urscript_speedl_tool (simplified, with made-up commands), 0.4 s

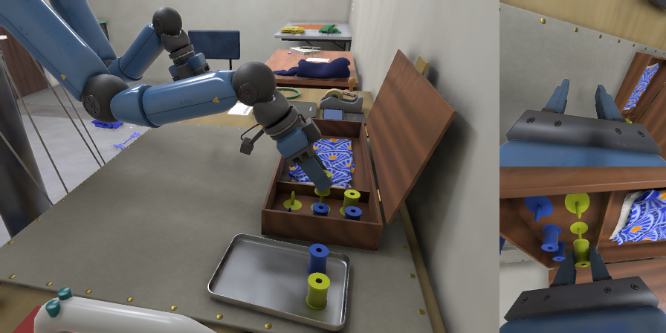R 137 334 562, 59 81 -5, 8 0 100, 28. L -131 298 929, 38 92 -8, 90 -39 -20, 50. Base. Camera 411, 0 48 88, 100 1 0

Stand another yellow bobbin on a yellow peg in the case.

right: speedl(in_tool([0.029, -0.001, 0.036, -0.02, 0.01, 0.01]), a=5)
right: rq_move(187)
left: speedl(in_tool([0.000, 0.000, 0.000, 0.00, 0.00, 0.00]), a=5)
left: rq_move(120)
set_base([0.000, 0.000, 0.000])
